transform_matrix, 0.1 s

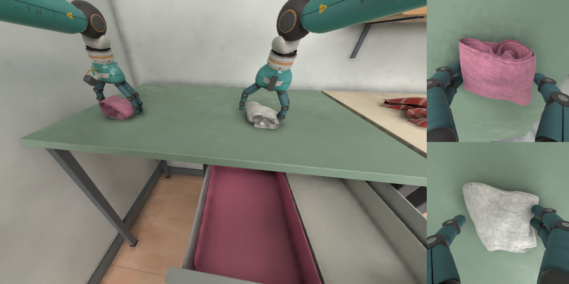R 651 -75 170, 29 8 -95, -20 -97 -14, 106, tips 0 -62 145, 12 61 147, -12 62 147. L 631 415 169, 14 15 -98, 0 99 15, 116, tips 0 67 145, 12 -66 146, -12 -66 147. Base. Head 9 36. Camera 194 13 359, 80 12 -58, 15 -99 0
right matrix: 0.936 -0.197 0.291 0.651 -0.229 -0.970 0.081 -0.075 0.266 -0.142 -0.953 0.170; gripper: 0.106; thumb: 0.000 -0.062 0.145; index: 0.012 0.061 0.147; middle: -0.012 0.062 0.147
left matrix: -0.989 0.000 0.145 0.631 0.021 0.989 0.146 0.415 -0.143 0.147 -0.979 0.169; gripper: 0.116; thumb: 0.000 0.067 0.145; index: 0.012 -0.066 0.146; middle: -0.012 -0.066 0.147
base: 0.000 0.000 0.000
head: 0.149 0.621

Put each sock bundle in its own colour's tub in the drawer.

right matrix: 0.936 -0.197 0.291 0.651 -0.230 -0.970 0.082 -0.075 0.266 -0.144 -0.953 0.170; gripper: 0.085; thumb: 0.000 -0.050 0.145; index: 0.012 0.050 0.147; middle: -0.012 0.050 0.147
left gripper: 0.094; thumb: 0.000 0.055 0.145; index: 0.012 -0.053 0.146; middle: -0.012 -0.054 0.147
